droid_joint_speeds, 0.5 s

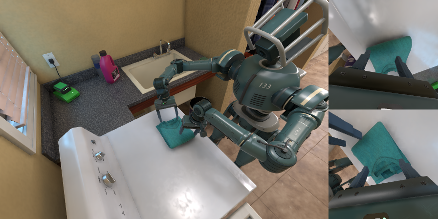R joints 78 47 -68 93 -83 86 -19, 504 -169 1028, 4 40 -92, 90 -41 -14, 86. L joints 90 16 -85 95 -97 82 142, 464 -37 1015, 17 -20 -97, 86 -44 24, 71. Torso joints 414. Base. Camera 761 340 1686, -29 -64 -71, -87 48 -8

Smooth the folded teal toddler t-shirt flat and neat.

[0.06, -0.04, -0.07, 0.04, 0.00, 0.05, -0.43, 0.13, -0.06, 0.01, 0.05, -0.24, 0.21, -0.02, 0.32, 0.30, -0.001, 0.000, 0.000, 0.000]
